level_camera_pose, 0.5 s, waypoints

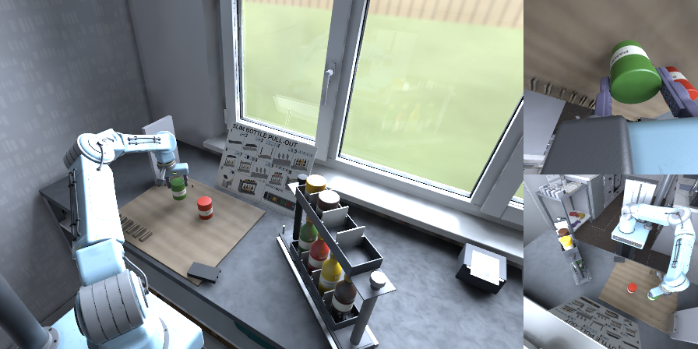R -358 770 990, 0 100 0, 98 0 22, 55. Base. Camera 886, 1 58 81, 100 -1 0
R411693498500600500598500522055 B500500500

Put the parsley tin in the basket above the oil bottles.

R444666470499600500597501524051
